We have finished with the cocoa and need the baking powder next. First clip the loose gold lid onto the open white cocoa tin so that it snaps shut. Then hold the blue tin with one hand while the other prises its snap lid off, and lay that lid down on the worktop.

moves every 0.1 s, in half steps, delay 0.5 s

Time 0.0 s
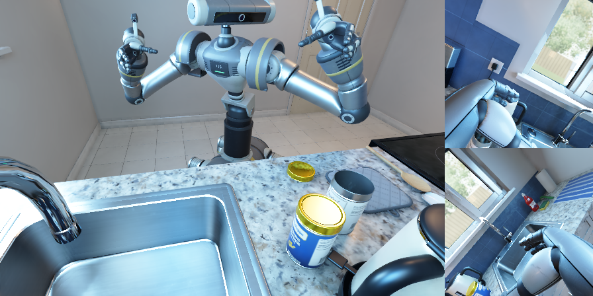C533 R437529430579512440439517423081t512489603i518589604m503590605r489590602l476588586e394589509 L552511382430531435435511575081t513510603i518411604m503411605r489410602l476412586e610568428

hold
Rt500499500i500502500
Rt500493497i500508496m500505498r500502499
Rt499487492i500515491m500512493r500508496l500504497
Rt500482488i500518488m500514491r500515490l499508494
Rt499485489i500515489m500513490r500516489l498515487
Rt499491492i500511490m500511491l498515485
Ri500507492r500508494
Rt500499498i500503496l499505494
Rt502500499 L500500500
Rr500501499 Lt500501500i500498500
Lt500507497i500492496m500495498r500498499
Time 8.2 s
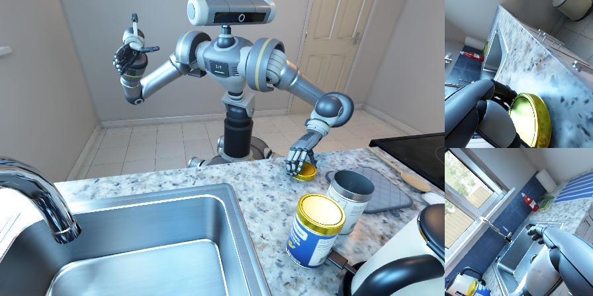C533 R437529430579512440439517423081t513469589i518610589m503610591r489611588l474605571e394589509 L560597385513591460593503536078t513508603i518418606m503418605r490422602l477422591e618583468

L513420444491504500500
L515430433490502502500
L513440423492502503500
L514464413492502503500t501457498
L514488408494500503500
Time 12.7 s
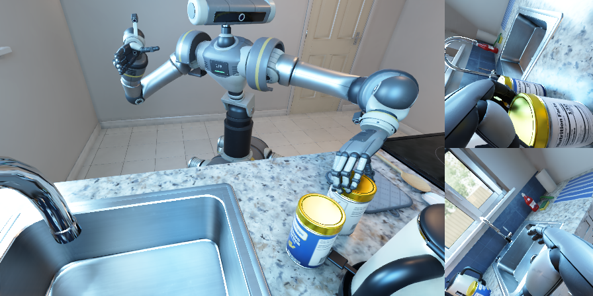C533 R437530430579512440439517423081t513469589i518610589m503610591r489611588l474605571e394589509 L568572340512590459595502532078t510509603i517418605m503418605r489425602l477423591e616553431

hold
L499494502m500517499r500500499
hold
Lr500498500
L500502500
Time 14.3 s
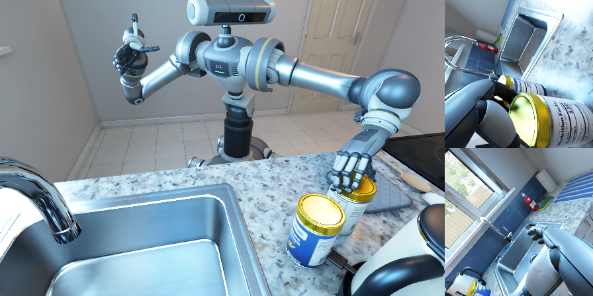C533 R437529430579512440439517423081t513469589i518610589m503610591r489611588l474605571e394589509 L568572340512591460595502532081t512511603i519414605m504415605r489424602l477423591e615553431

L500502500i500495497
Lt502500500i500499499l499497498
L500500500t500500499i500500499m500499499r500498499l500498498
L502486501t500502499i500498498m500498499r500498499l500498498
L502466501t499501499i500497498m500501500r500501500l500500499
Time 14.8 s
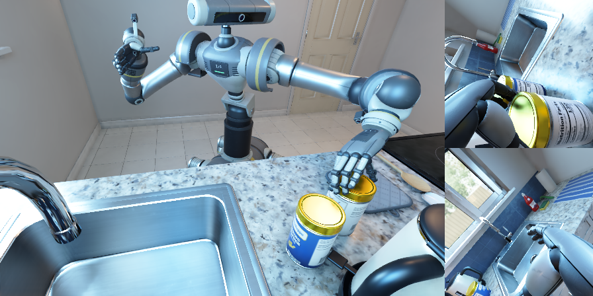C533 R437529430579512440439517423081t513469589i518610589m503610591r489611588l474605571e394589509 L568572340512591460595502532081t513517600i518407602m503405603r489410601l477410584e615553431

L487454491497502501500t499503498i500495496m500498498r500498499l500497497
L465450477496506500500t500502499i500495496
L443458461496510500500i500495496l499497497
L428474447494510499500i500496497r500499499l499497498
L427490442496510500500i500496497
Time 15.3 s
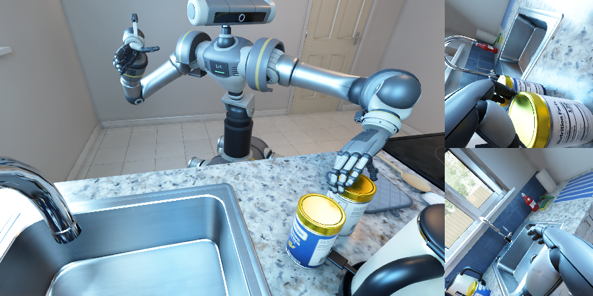C533 R437529430579512440439517423081t513469589i518610589m503610591r489611588l474605571e394589509 L568570340512591460595502532081t513518599i517407602m503403602r489403598l477407582e615552430

L434498445496510500500i500497497l499497497
L449500455496508500500i501497497e454464463
L466500471498506499500i501497497l500499499e466482471
L481500484500504500500i501497497
Li500497497
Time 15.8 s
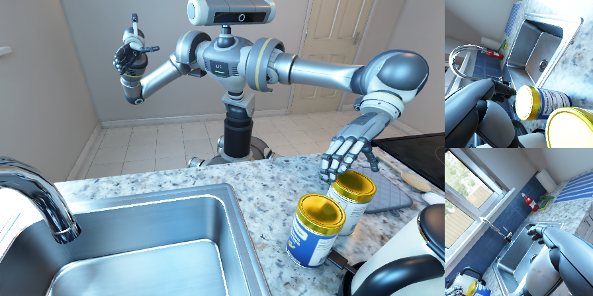C533 R437529430579512440439517423081t513469589i518610589m503610591r489611588l474605571e394589509 L552559328509589455597503524081t513520598i517405601m503402600r489401597l477405581e607536419

Li500497497
Li500497497
Lt500499500i500499498m500502501r500502501l499500500
L500512500t500498501i500500499m500502502
L500530500i500500499m500499500r501500500l500501501
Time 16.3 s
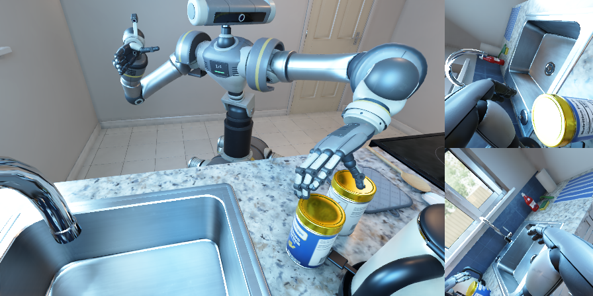C533 R437529430579512440439517423081t513469589i518610589m503610591r489611588l474605571e394589509 L544559321507588454598503519081t513520598i518404601m503402600r489401597l477405581e599530412

L500542500t500498501m500501501r500502501
L500544500498500499500i500497498
L499538502
L499530502i500498498r500499500l500501501
L500522500t500497502i500507503m500503502r500502502l500507505
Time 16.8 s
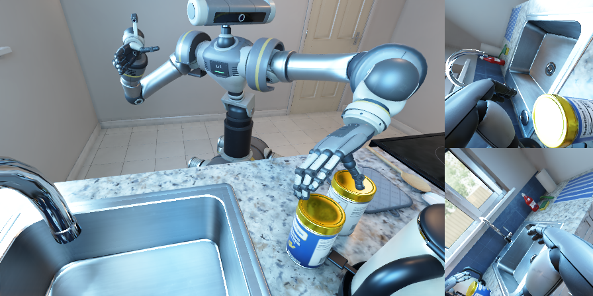C533 R437529430579512440439517423081t513469589i518610589m503610591r489611588l474605571e394589509 L544562321506588454598503519081t513518599i517407603m503403601r489403598l476406582e599531412

L500516500t500494504i500510503m500507504r500506504l500510506
L500508500t500491504m500510503r500510504l500511506
Lt500489504i501499500m500511502r500511502l500508504
Lt500498501m500511501r500511501l500503502
Lm500506500r500505500l500501501
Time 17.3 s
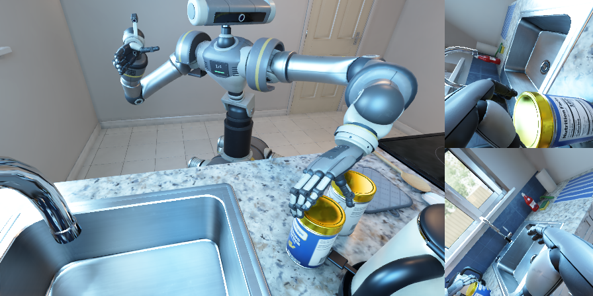C533 R437529430579512440439517423081t513469589i518610589m503610591r489611588l474605571e394589509 L544571321507588453598503519081t513517600i517408603m503404602r489403598l477407582e600533413

Lt501498501i500501500m499500500r500504500
Lt501478505i500512503m500504500
Lt502458503i499520503m500509500
Lt503445499i499526503m501514500
Rt500500501i500499501r500499500l500499501 Lt503447498
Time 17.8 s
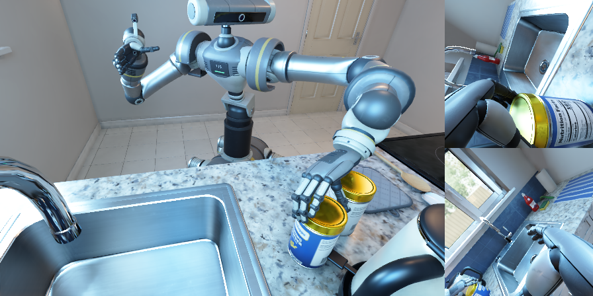C533 R437529430579512440439517423081t513469589i518610589m503610591r489611588l474605571e394589509 L544572321507588453598503519081t512512602i517412605m503417605r489417602l477419589e600534413

R507508490500498500500t500503504i500496504m500496503r500496503l501496504 L499498502i500527503m501515500
R521518477501494503500t500507506i500493506m500493506r500493506l502495505 L497484505
R538528461500490504500t500510508i500490508m500490508r500490508l501495505 L487480520500504500500m500516499
R553538451499486506500i500498501m501500500r500495504l500499501 L474484545500508500500
R563546445498486508500t500513506i500492503m500497500r500496503l500500501 L466494566500510500500i498527502
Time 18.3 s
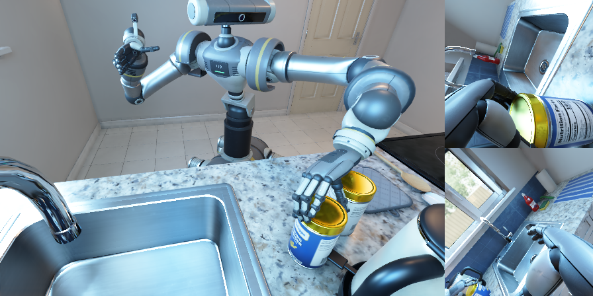C533 R437529430579512440439517423081t513469589i518610589m503610591r489611588l474605571e394589509 L544572321507588453598503519081t512509604i517414605m503417605r490420602l477419589e600534413

R566550442498486508500t500495497i500497502m500498502l500499500 L459496578500512500500
R568552443498486508500t500496498r500497502l500499501e543526457 L458504589503512499500t504466488i500525494m501514498r500503500l500502501
R569552441500486509500t500495498m500497503r500498501e545524458 L463504589503512499500t504469481i500531488m501528496r500506500l500505502
R571550442500486509500t500501501i500499501m500497502 L466502591500512500500t501487491i500523490m500526497r500509500l500508502
R571548447498488508500t500503502 L469502594500512500500t498522506i501495500m499503501r500522500l501520502
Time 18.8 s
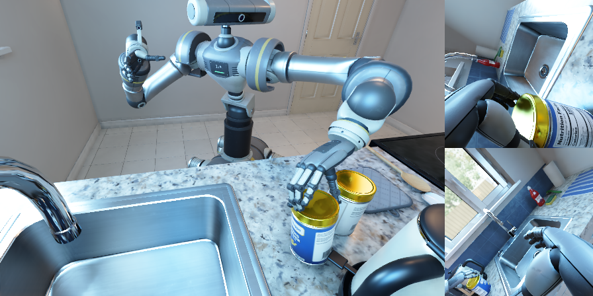C533 R448538419584515448446514417081t513480598i518602596m504604595r489602595l476597579e400593501 L538568330504588452599503514042t511483607i517429608m503428605r490420602l477419589e604535416

R571550447498488508500t500512505i500492503m500495502 L473504594502512501500t499525507i501492501m500489502r500513500l499514501
R553540458499490506500t500499499i501500500m499500500 L480504569502510501500t499526506i501487501m500485502r500507500l499505500
R525516482t500499500i500501500m500501500 L491500529t499519502i501487500m500486501r500496500l500495499
R504502497 Lt500514501i501488500m500487501r500492500l500492499
Lt500513500i500488500m500487500r500490500l500490500
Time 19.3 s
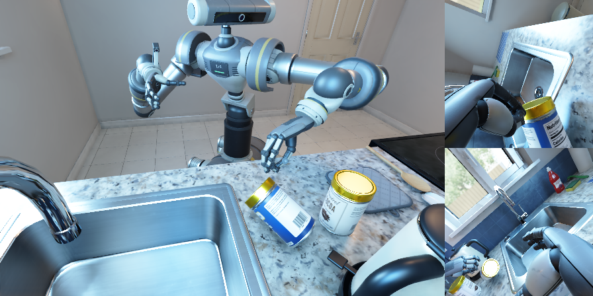C533 R466551405589521459456510411081t513478597i517599599m503599600r489599597l476596580e411599490 L529569353499588452600503504000t514455597i516450604m503455603r490427602l477426592e611543423

L501502498t500512500i500489500m500488500r500489500l500492500
R500500500 L500500500t500511500i500490500m500490500r500490500l501494499
Ll500495498
hold
hold
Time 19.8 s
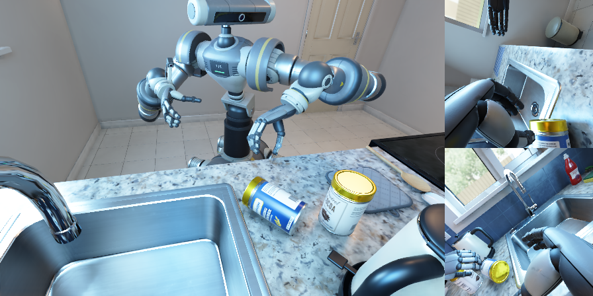C533 R475558398590524464461507408081t513480599i518598599m503599600r489599597l476596580e415600486 L526569365496588453600503499044t513489605i518432605m503432605r489432602l477429592e613547426

hold
hold
hold
hold
hold
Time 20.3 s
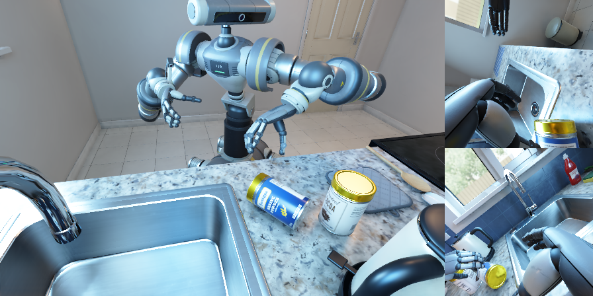C533 R475558398590524463461507408081t513480599i518598599m503599600r489599597l476596580e415600486 L526569365496588453600503499065t513500605i518422605m503422605r489422603l477423591e613547426

hold
L506504489502484501500t500503500i500497500m500497500r500497500l500496498
L511508479503468499500t500502500i500498500m500498500r500498500
L514510478503464499500t500505500i500495500m500495500r500495500l499494497
L514510478504462500500t500506500i500493500m500493500r500493500l499492496
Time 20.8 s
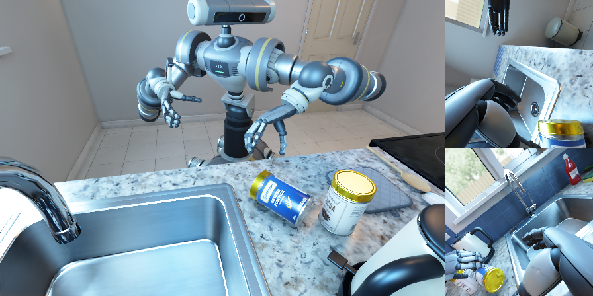C533 R475558398590524463461507408081t513480599i518598599m503599600r489599597l476596580e415600486 L526569365496588453600503499065t513500605i518422605m503422605r489422603l477423591e613547426

L513510475504462500500t500509498i500491498m500490499r500490499
L513510475503464499500t500510496i500490496m500489497r500489497l499489493
L512510477503464499500t500510495i500491495m500489496r500489496l500490494
L512510477503462499500i500492496m500493497
L510510476503462499500t501504498i500494496r500496498
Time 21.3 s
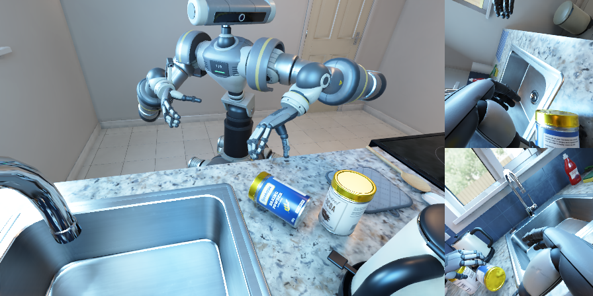C533 R475558398590524463461507408081t513480599i518598599m503599600r489599597l476596580e415600486 L529571360509589456597503525076t512505605i518416605m503417606r489417603l477420590e612546425

L510510476503464499500i500496497l499497498
L510510476503464499500l499497498
L509510478503468499500
L505504487500482500500
L502502496500494500500t499500500
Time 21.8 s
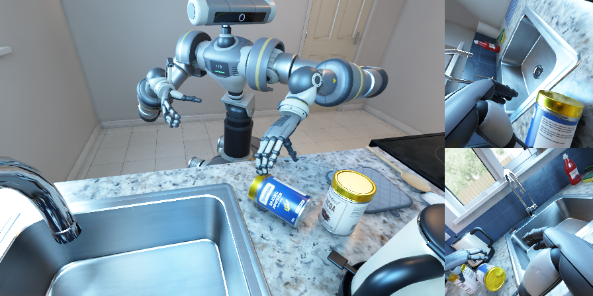C533 R475558398590524463461507408081t513480599i518598599m503599600r489599597l476596580e415600486 L533573353524590464582501558081t513517599i518407603m503404602r489403599l477409583e609541421

hold
hold
L498516499t500499500i500497498m500501500r500501501l500501501
L498532499t500498501i500500499m500502501r500502501l500503502
L498546499501498498500t500498501m500503501r500503502l500502501
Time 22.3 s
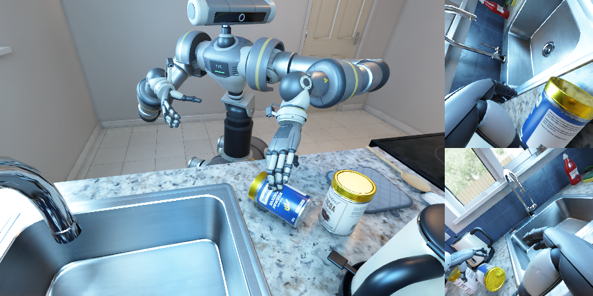C533 R475558398590524463461507408081t513480599i518598599m503599600r489599597l476596580e415600486 L535575349531591472567500575081t513518600i517407603m503403602r489403598l476406581e606536418

L496550498t500498501r500502501l500501501
L496546498m500501501
L498538499
L500532500
L500526500i500502501m500501501r500502501l500505503
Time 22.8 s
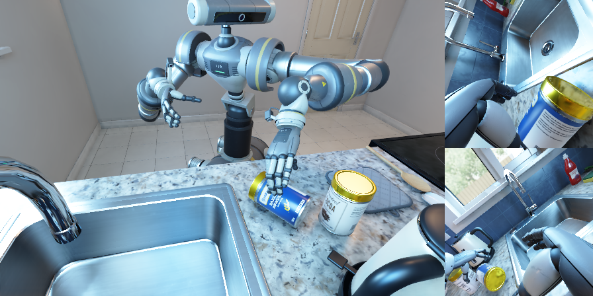C533 R475558398590524463461507408081t513480599i518598599m503599600r489599597l476596580e415600486 L535580349531591472566500575081t513516600i517409603m503405602r489404599l477408583e605536417

L500518500t500496502i500506501m500505502r500506502l500507504
L500510500t500493503i501501500m500508502r500509502l500509505
L502506501t500490503i501499499m500511501r500511501l500507504
Lt500491502i501497499m500511500r500506500
Lt500493501i500498500m500505500r500505500
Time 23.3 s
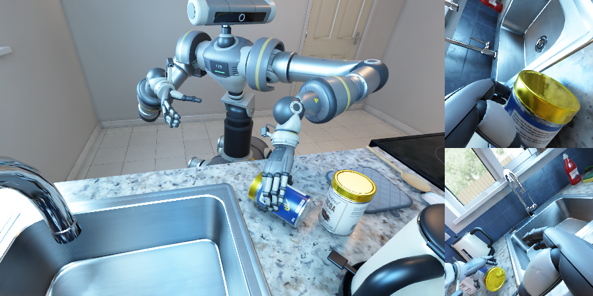C533 R475558398590524463461507408081t513480599i518598599m503599600r489599597l476596580e415600486 L534591349532591472566499575081t513514601i517410604m503406603r489406600l477408583e604537416

L500500500t500498500i500497499m500500501r500505500l500502501
Lt500481502i499507502m500505501r500501500l500499500
Lt501462498i499519504m500511500r500502501
Lt503447491i499526504m500515499r500499500
Li500524503r500504501
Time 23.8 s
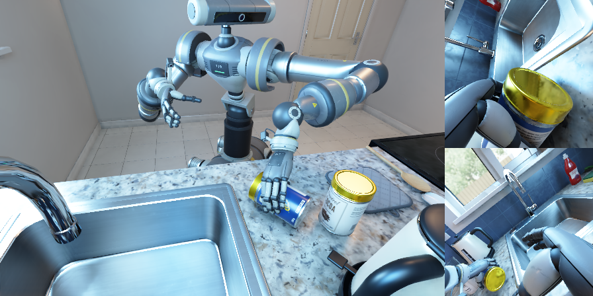C533 R475558398590524463461507408081t513480599i518598599m503599600r489599597l476596580e415600486 L534593349532591472566499575078t513505604i518411604m503417605r489417602l477418589e604537416

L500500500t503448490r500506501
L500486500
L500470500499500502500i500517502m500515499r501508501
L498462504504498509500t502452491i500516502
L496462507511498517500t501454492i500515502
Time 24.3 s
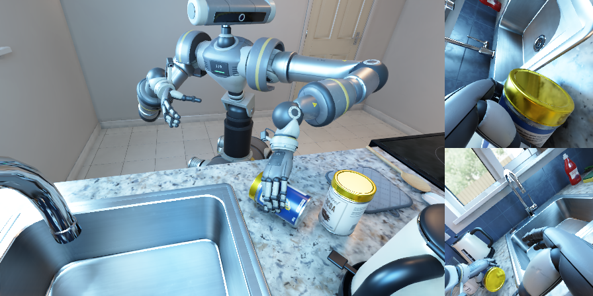C533 R475558399590524463461507408081t513480599i518598599m503599600r489599597l476596580e416600486 L534593349532591473566499575073t513502604i517415605m503419605r489418602l477419589e604537416

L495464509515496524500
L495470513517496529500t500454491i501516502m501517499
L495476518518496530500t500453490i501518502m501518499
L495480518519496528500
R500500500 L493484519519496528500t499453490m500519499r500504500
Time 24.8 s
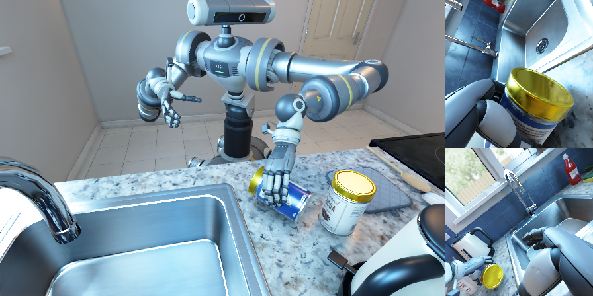C533 R475557398590524463461507408081t513480599i518598599m503599600r489599597l476596580e415600486 L534587350526594477565500576070t515500605i517416605m503417605r490419602l477419589e606538417

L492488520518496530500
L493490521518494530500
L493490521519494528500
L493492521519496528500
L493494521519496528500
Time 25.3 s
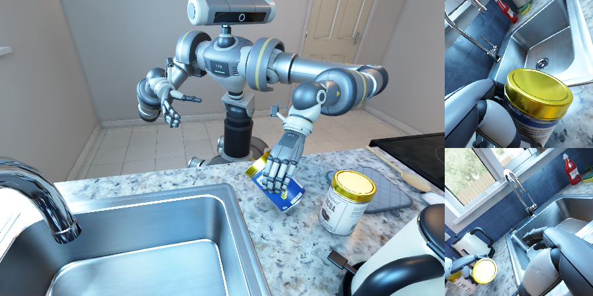C533 R475558398590524463461507408081t513480599i518598599m503599600r489599597l476596580e415600486 L531581355500600495561504579070t514498605i518416605m503417605r490420603l477419589e610542422

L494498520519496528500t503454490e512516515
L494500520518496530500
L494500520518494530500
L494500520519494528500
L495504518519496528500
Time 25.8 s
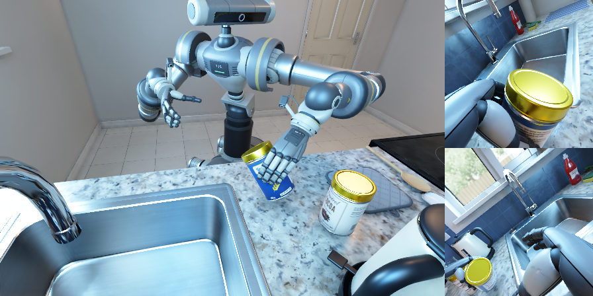C533 R475558398590524463461507408081t513480599i518598599m503599600r489599597l476596580e416600486 L528579362472595512556506583070t511498605i518416605m503417605r490419602l477419589e613549426

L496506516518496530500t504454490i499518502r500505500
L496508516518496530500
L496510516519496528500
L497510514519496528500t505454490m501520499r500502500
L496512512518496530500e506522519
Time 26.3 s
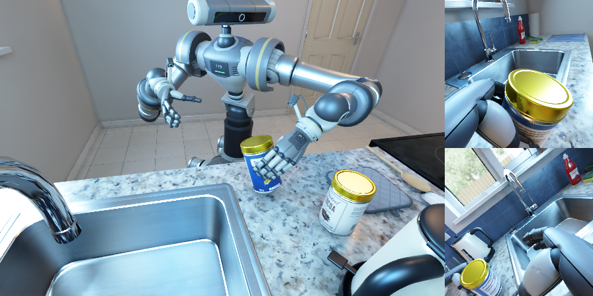C533 R475558398590524463461507408081t513480599i518598599m503599600r489599597l476596580e416600486 L526579368447580527551505586070t511498605i518416605m503417605r489419602l477419589e616554432

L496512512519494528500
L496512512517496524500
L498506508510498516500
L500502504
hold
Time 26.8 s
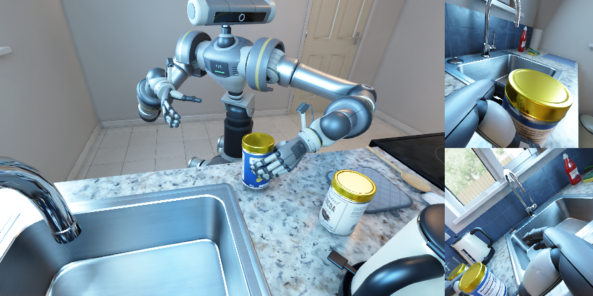C533 R475558398590524463461508408081t513480599i518598599m503599600r489599597l476596580e415600486 L524582372426556537546503589070t513498605i517415605m503417605r489419602l477419589e617562437

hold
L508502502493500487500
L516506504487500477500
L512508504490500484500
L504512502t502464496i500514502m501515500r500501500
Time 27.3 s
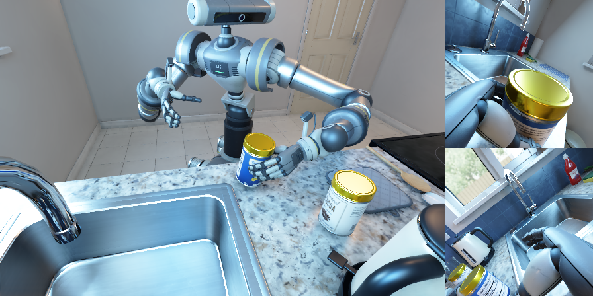C533 R475558398590524463461507408081t513480599i518598599m503599600r489599597l476596580e415600486 L523583374419544539544501590070t513498605i517415605m503417605r489419602l477419589e617566439

L500510500t500488500i500505501m500505500l500499500
L500506500t500501500i500499500m500499500r500499500
hold
Li500499500m500499500r500499500l500499500
Lt500500501r500498500l500499499
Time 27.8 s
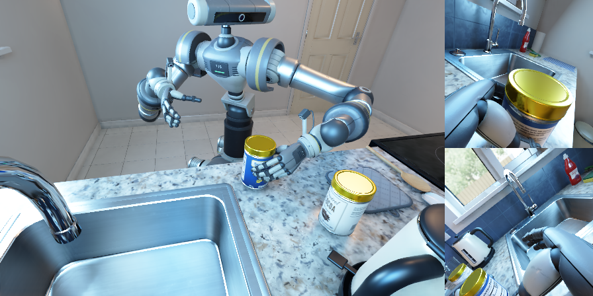C533 R475558398590524463461508408081t513480599i518598599m503599600r489599597l476596580e415600486 L525586374424555536544501590070t513498605i517415605m503416605r489419602l477419589e618564440

Lt500502500i500498500m500497500r500496500l500498499
Lt500508498i500495498m500494499r500493500l500494497
Lt500513496i500492496m500491497r500489498l499490494
L500500500t500514495i500490494m501489495r501488496l500492495
Lt500511496i500488493l499491494
Li500492494m501496498
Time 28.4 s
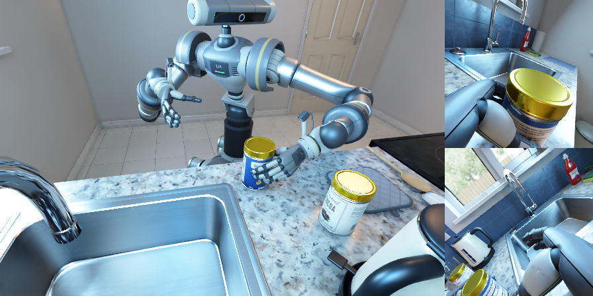C533 R475558398590524463461507408081t513480599i518598599m503599600r489599597l476596580e416600486 L525586374424555536544502590076t513502605i518412604m503414605r489417602l477419589e618564440

Lt500503498i500499498r500498499
Lm500501500
Li500502501
hold
hold
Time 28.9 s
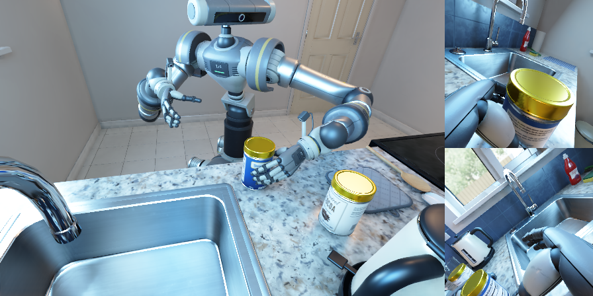C533 R475558398590524463461507408081t513480599i518598599m503599600r489599597l476596580e415600486 L525586374424555536544502590081t513517600i517402600m503402601r490403599l477408583e618564440

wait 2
L503498499m500499500r500499499
L515488492
L530478486t499501500l500499499
L532470485496502498500
L530464486492504494500
L522462489484508487500
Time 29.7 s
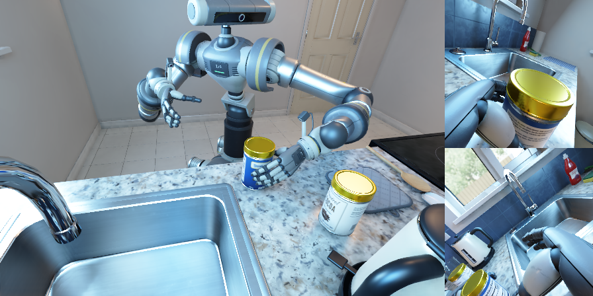C533 R475558398590524463461507408081t513480599i518598599m503599600r489599597l476596580e415600486 L526586374424555536544502590081t513519599i517402599m504403601r490402598l476405580e618564440

L514464491479512480500
L508464493475514478500
L505462496474514477500
L501464498474514477500
L497466501474514477500
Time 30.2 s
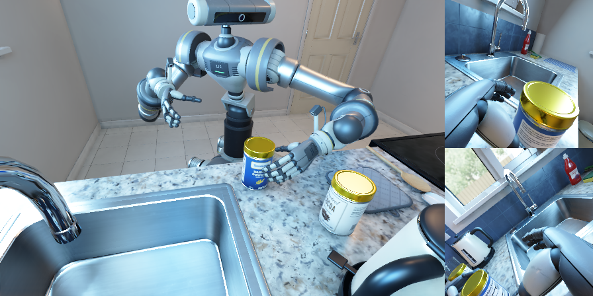C533 R475558398590524463461507408081t513480599i518598599m503599600r489599597l476596580e415600486 L533579371427559535546504589081t512520599i517402599m504402601r490401597l476405581e618564441

L495472502474514477500
L494476503475514478500
L491476504475514478500
L487478507474514477500
L486480509474514477500
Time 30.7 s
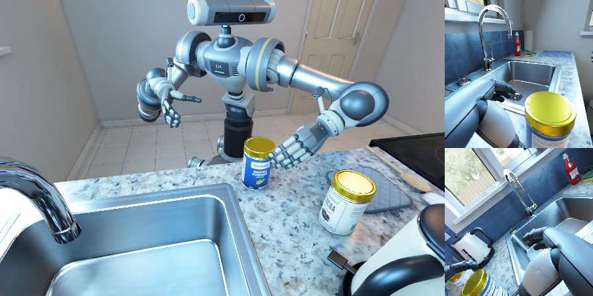C533 R475558398590524463461507408081t513480599i518598599m503599600r489599597l476596580e415600486 L535569369448582525560514578081t512520599i517402599m504402601r490401597l476405580e617559436

R503502499 L486482509475512478500
R515510488499498502500 L486486509475512478500
R533522476498494504500 L485488508474514477500
R551534463499492506500e516494477 L485490508474514477500
R564544455498492508500e511484470 L484494510475514478500
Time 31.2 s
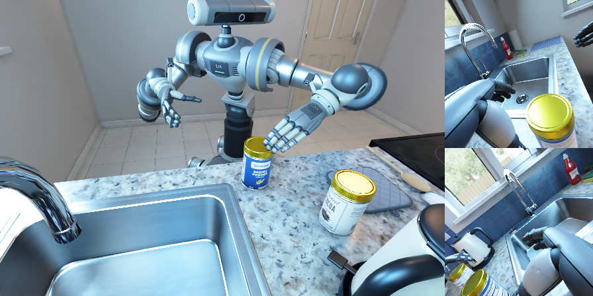C533 R475558398590524463461507408081t513480599i518598599m503599600r489599597l476596580e415600486 L533563370470595508574518565081t512520599i517402599m504402601r490401597l476405580e616554432

R572548452497492510500e510476464 L483496511475514478500
R572550452498490508500e523482460 L481498510474514477500
R571544456498490508500 L481498510474514477500
R564540463498492508500 L482500513475512478500
R550528474497496505500 L482498513475512478500
